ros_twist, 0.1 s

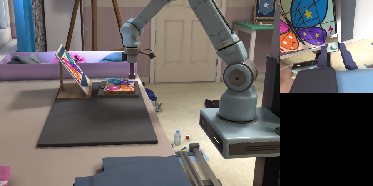R 459 -266 75, -1 0 -100, -10 -100 0, 31. Camera 625 1346 482, -12 -95 -30, -99 12 1

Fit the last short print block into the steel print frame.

twist: {linear: {x: -0.001, y: -0.007, z: -0.021}, angular: {x: 0.13, y: -0.03, z: 0.00}}
gripper: {position: 0.027}
